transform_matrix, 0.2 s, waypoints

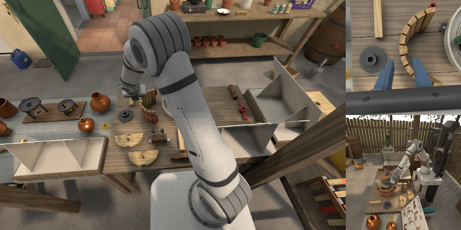R 599 292 206, 46 1 -89, 2 -100 0, 32. Base. Head -5 53. Camera -4 144 819, 60 -5 -80, -8 -100 0
matrix: 0.889 0.018 0.458 0.599 0.017 -1.000 0.007 0.292 0.458 0.002 -0.889 0.206; gripper: 0.032
base: 0.000 0.000 0.000
head: -0.081 0.929

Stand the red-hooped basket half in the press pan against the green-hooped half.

matrix: 0.889 0.019 0.457 0.614 0.018 -1.000 0.006 0.293 0.457 0.003 -0.889 0.171; gripper: 0.046
head: -0.084 0.928
